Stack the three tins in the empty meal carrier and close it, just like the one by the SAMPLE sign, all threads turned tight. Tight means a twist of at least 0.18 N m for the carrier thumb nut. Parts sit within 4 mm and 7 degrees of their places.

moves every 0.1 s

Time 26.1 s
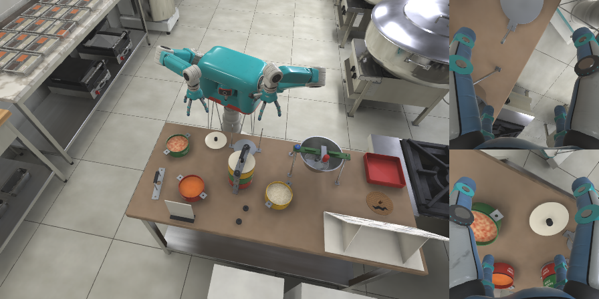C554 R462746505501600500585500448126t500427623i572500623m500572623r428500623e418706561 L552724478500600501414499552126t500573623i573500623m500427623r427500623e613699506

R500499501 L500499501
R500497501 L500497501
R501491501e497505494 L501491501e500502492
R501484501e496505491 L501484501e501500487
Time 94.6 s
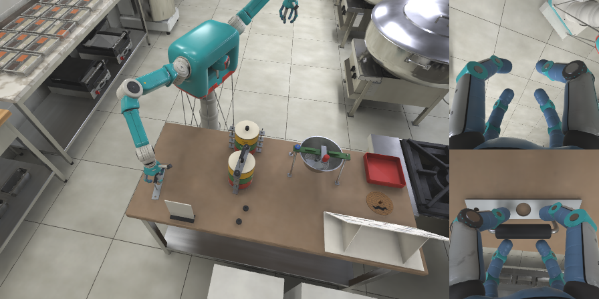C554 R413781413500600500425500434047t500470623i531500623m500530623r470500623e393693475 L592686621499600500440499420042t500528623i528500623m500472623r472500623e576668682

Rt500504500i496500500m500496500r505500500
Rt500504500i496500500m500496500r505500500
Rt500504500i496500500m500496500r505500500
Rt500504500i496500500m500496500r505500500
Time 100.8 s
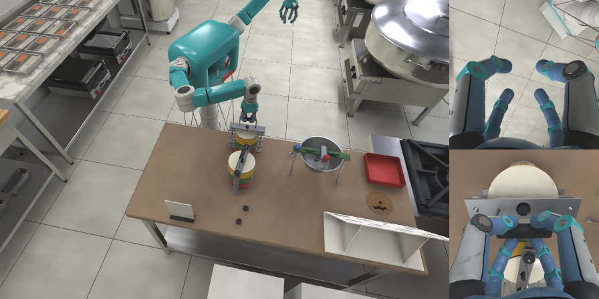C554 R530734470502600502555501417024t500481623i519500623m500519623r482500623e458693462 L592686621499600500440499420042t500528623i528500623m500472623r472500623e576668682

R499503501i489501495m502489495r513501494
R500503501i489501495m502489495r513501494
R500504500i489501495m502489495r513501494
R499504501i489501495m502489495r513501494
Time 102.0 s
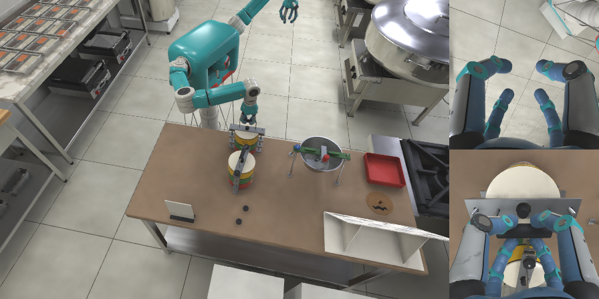C554 R531738470502600502555501417025t500481623i519500623m500519623r481500623e458694462 L592686621499600500440499420042t500528623i528500623m500472623r472500623e576668682

Rt500497500i503500500m500503500r497500500
Rt500497499i503500499m500504499r496500499
Rt500492500i508500500m500509500r491500500
Rt500490500i511500500m500510500r490500500
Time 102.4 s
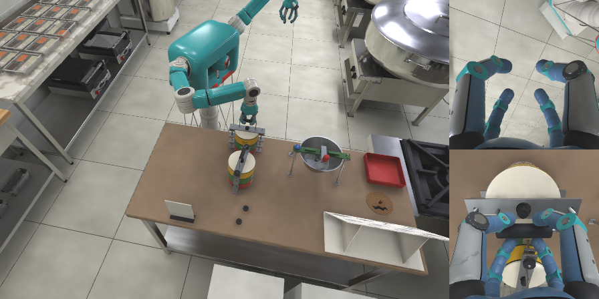C554 R531738470502600502555501417034t500476622i523500623m500523623r477500622e458694462 L592686621499600500440499420042t500528623i528500623m500472623r472500623e576668682

Rt500493500i508500500m500507500
Rt500497500i504500500
hold
R499493501
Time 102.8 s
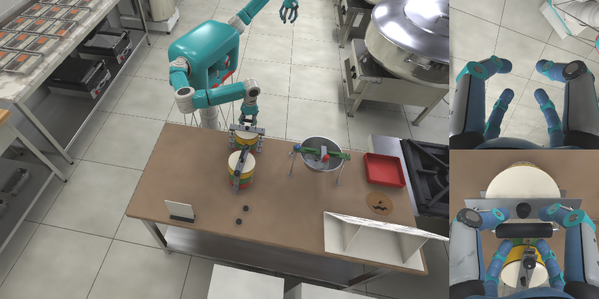C554 R531738470502600502555501417048t500469623i531500623m500530623r469500623e458694462 L592686621499600500440499420042t500528623i528500623m500472623r472500623e576668682

R499483501
R499476501
R500476501499500501500
R500482501498500502500
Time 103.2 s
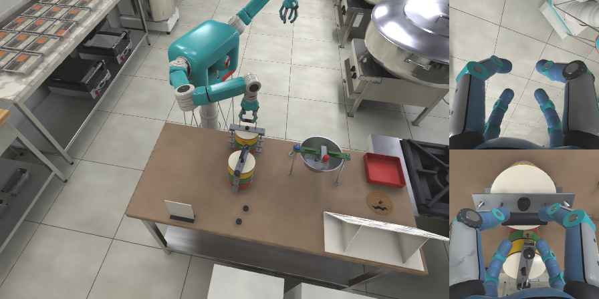C554 R530730470501600501555500417048t500469623i531500623m500530623r469500623e459691463 L592686621499600500440499420042t500528623i528500623m500472623r472500623e576668682

hold
hold
R499499500
hold
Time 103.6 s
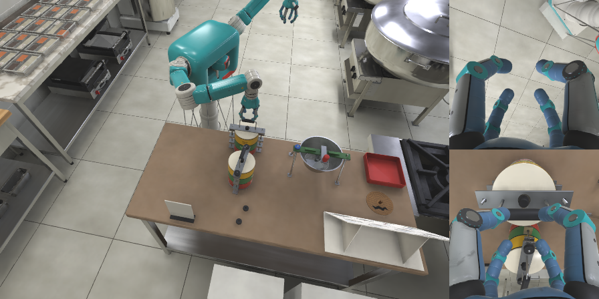C554 R530728470500600500555500417048t500469623i531500623m500530623r469500623e460690464 L592686621499600500440499420042t500528623i528500623m500472623r472500623e576668682

B503500502
B512500508
B524500517
B536501527
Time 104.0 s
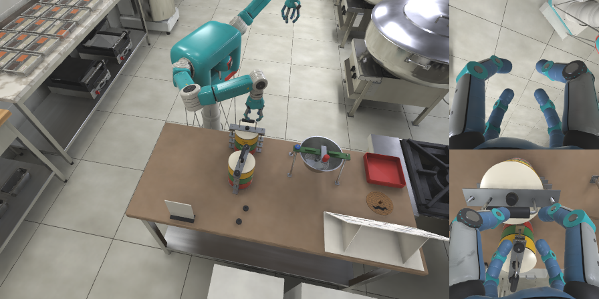C554 R539727467500600500557500418048t500469623i531500623m500530623r469500623e467690460 L596686620499600500442500419042t500528623i528500623m500472623r472500623e579668681

B546501534
L501499500 B555502539
R500499500 B560503540
B562504539
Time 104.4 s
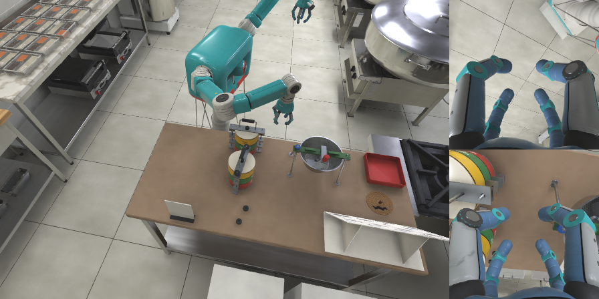C554 R575728462500600500567500426048t500469623i531500623m500530623r469500623e501690447 L613686621499600500452500412042t500528623i528500623m500472623r472500623e587668679

B562505535
B558506530
B551506520
B542507509
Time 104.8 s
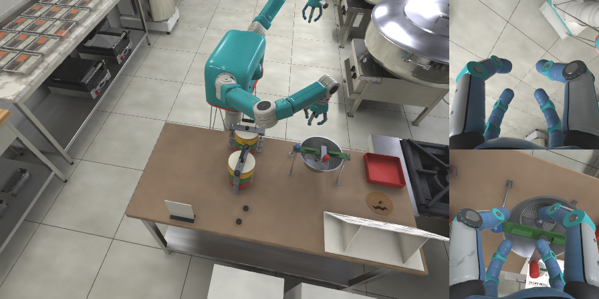C554 R612728462499600500577501436048t500469623i531500623m500530623r469500623e542690437 L628686624499600500465499406042t500528623i528500623m500472623r472500623e594668679

R496497501 L497498501 B530508497
B516509488
hold
hold
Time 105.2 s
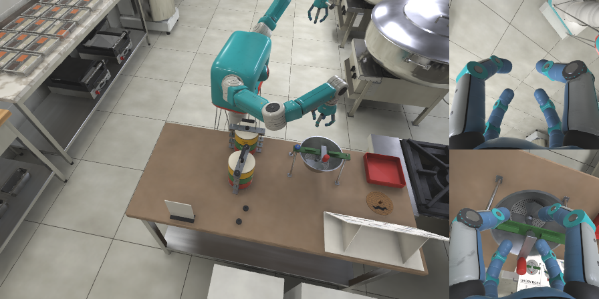C554 R616728459500600500576500435048t500469623i531500623m500530623r469500623e551690434 L634686621499600500464499407042t500528623i528500623m500472623r472500623e601668676

hold
hold
hold
hold
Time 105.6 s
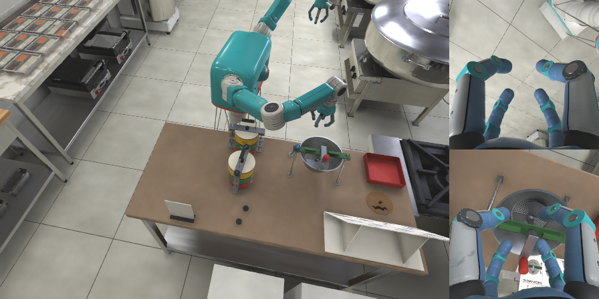C554 R616728459500600500576500435048t500469623i531500623m500530623r469500623e550690433 L635686620499600500464499407042t500528623i528500623m500472623r472500623e603668675

hold
hold
hold
hold
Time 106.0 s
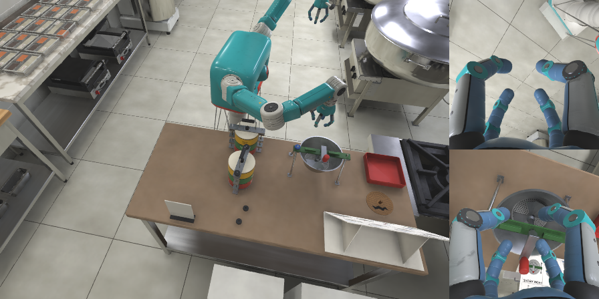C554 R616728459500600500576500435048t500469623i531500623m500530623r469500623e550690434 L634686620499600500464499407042t500528623i528500623m500472623r472500623e602668675

R495501496i499500500m500499500 B500500500
R489503491t500503499i494500499m500494499r505500499
R483507484t500502500i497500500m500497500r502500500
R477511478i497500500m500497500r502500500
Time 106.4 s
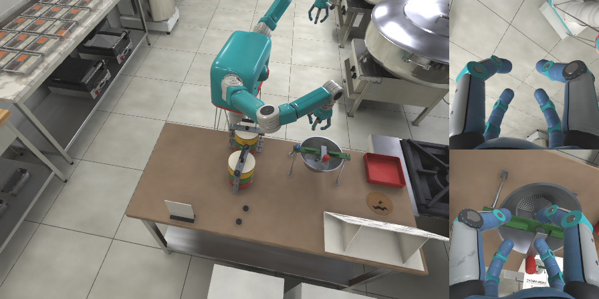C554 R611731453500600500576500435043t500471622i527500623m500527623r471500622e545691430 L635686620499600500464499407042t500528623i528500623m500472623r472500623e603668675

R470514472t500505499i493500498m500493498r507500498
R467516468t500500501i499500500m500499500r501500500
R466517466t500503499i494500498m500495498r505500499
R465517465t500499501i504500502m500504502r498500502
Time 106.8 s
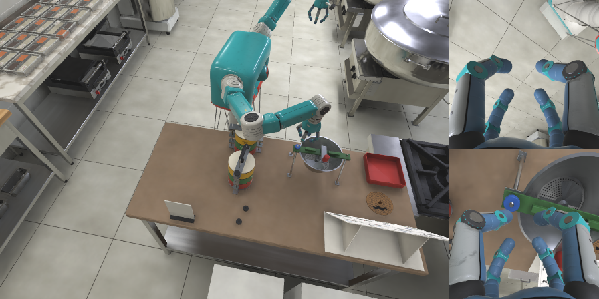C554 R596738439500600500576500435036t500473622i523500622m500523622r475500622e529694423 L634686620499600500463499407042t500528623i528500623m500472623r472500623e603668675

R465517466i504500501m500504501
R465517466
R465518465
R465518465
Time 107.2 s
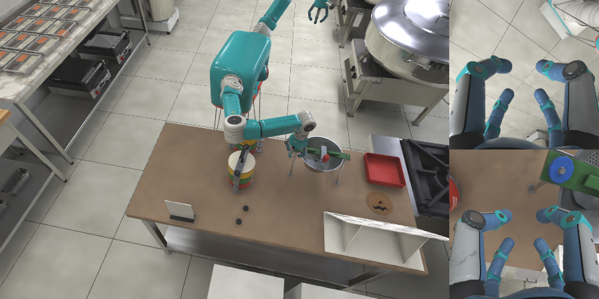C554 R581747424500600500576500435042t500472623i528500623m500527623r473500623e511696421 L634686620499600500464499407042t500528623i528500623m500472623r472500623e603668675

R465517466
R465517466
R465518465
R465518465
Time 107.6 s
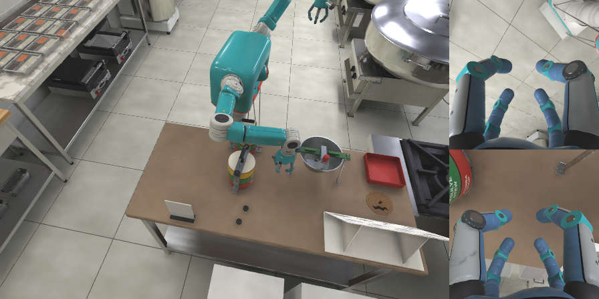C554 R566755409500600500576500435042t500472623i528500623m500528623r473500623e496695422 L634686620499600500463499407042t500528623i528500623m500472623r472500623e603668675

R465518466
R465517466
R466517466
R465518465
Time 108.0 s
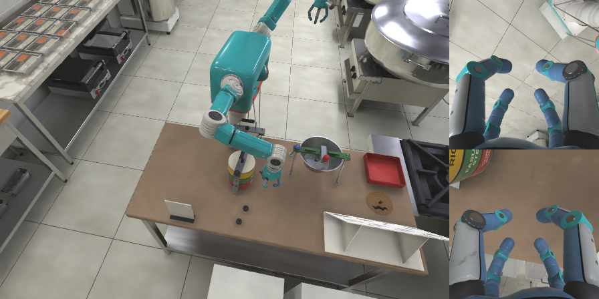C554 R550763394500600500576500435042t500472623i528500623m500528623r473500623e488693424 L634686621499600500463499407042t500528623i528500623m500472623r472500623e603668675

R465518465
R465518465
R465518466
R466518467
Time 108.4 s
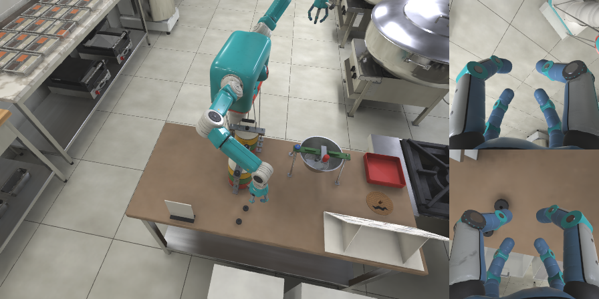C554 R535771379500600500576500435042t500472623i528500623m500528623r473500623e485693425 L634686621499600500464499407042t500528623i528500623m500472623r472500623e602668675

R467521466500500500500
R468523467
R470524470
R474523474
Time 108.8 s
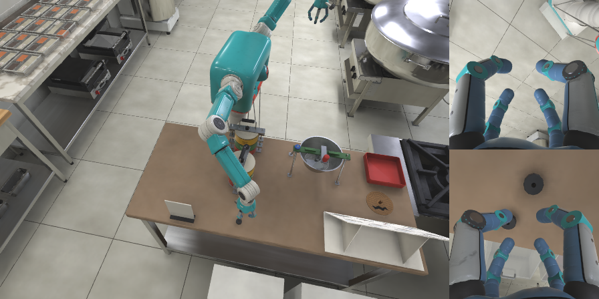C554 R522782365500600500576500435042t500472623i528500623m500528623r473500623e488699423 L634686620499600500463499407042t500528623i528500623m500472623r472500623e602668675

R480519481e511514494
R487513487e509510496
R494506493e505506498
Re502502499
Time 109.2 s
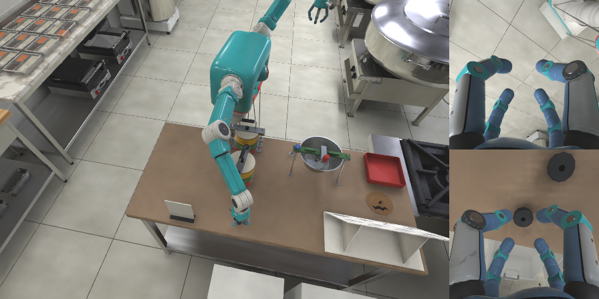C554 R517787360500600500576500435042t500472623i528500623m500528623r473500623e491703421 L634686620499600500464499407042t500528623i528500623m500472623r472500623e602668675

hold
hold
R499507501
R498514501
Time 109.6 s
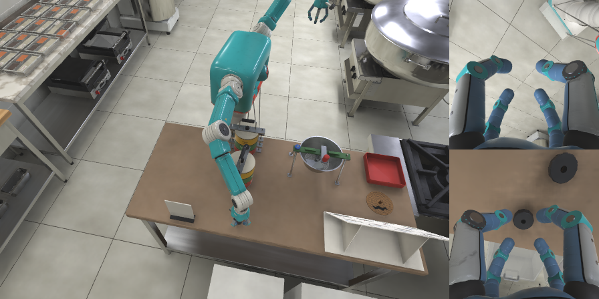C554 R517789360500600500576500435042t500472623i528500623m500528623r473500623e492704421 L634686621499600500463499407042t500528623i528500623m500472623r472500623e602668675

R499517500
R499514500
R500508501
hold
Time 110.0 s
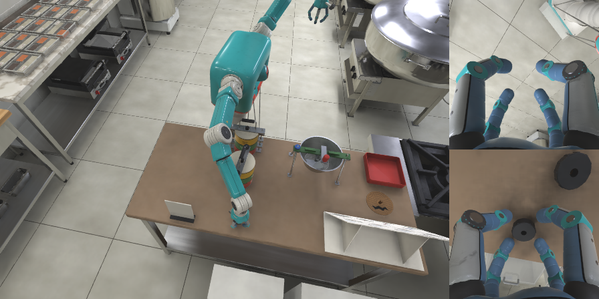C554 R517794360500600500576500435042t500472623i528500623m500528623r473500623e493707420 L634686620499600500464499407042t500528623i528500623m500472623r472500623e602668675

hold
R499499500t500504500i496500500m500496500r505500500
Rt500505500r506500500
R500499500t500505500i496500500m500496500
Rt500505500i495500500m500495500r506500500
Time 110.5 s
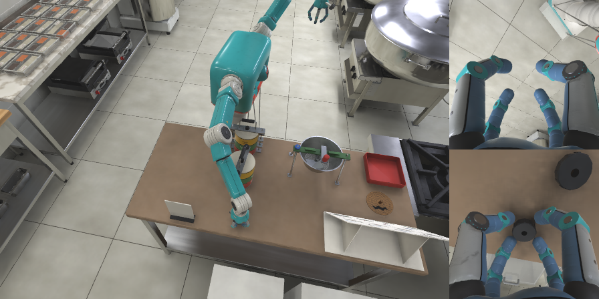C554 R516795360500600500576500435034t500477623i525500623m500524623r477500623e493707420 L634686620499600500464499407042t500528623i528500623m500472623r472500623e602668675

Rt500505500r506500500
Rt500505500i495500500m500495500r506500500
Rt500505500i495500500m500495500r506500499
Rt500505500i495500500m500495500r506500499
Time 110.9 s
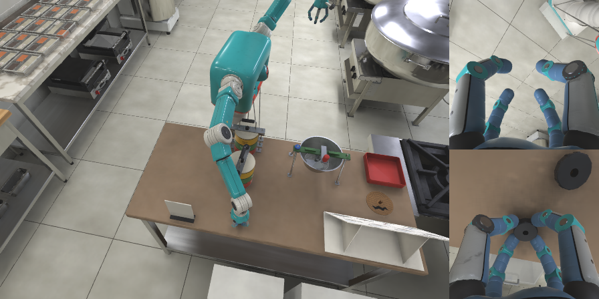C554 R516795360500600500576500435024t500482623i520500623m500520623r483500624e493707420 L634686620499600500464499407042t500528623i528500623m500472623r472500623e602668675

Rt500501499i498500499m500498499r503500498
Rt500505497i492500496m500492496r509500496
Rt500509495i486500493m500486493r515500492
Rt500512494i483500492m500484492r518500491
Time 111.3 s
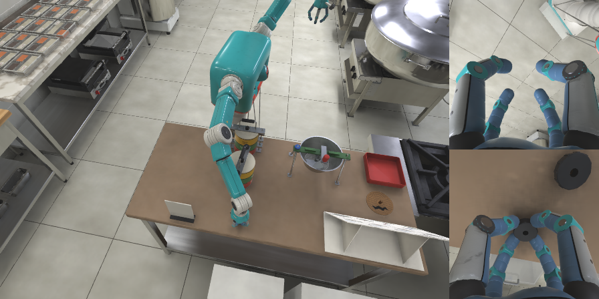C554 R517795360500600500576500435022t500483623i519500623m500518623r484500623e493707420 L634686620499600500463499407042t500528623i528500623m500472623r472500623e602668675

R499497501r517500491
R500488502
R501476503
R501465508
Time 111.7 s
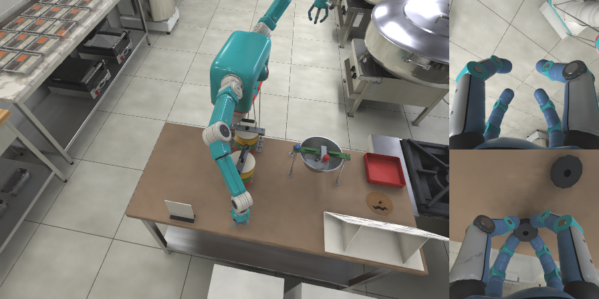C554 R517790361500600500576500435021t500484623i519500623m500518623r484500623e491704421 L634686620499600500464500407042t500528623i528500623m500472623r472500623e602668675

R503457514
R505454521
R507455526
R508457529
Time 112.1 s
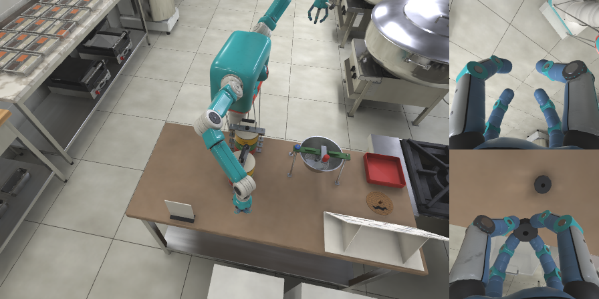C554 R519771369500600499576500435021t500484623i519500623m500518623r484500623e482692427 L634686620499600500464500407042t500528623i528500623m500472623r472500623e603668675

R508459532
R508460534
R508461534
R509462534
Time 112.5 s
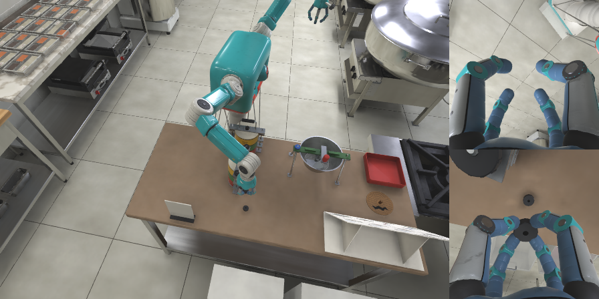C554 R523754384500600499576500435021t500484623i519500623m500518623r484500623e473684434 L634686621499600500464500407042t500528623i528500623m500472623r472500623e603668675

R510462535e485493513
R510465536
R510467538
R511471541
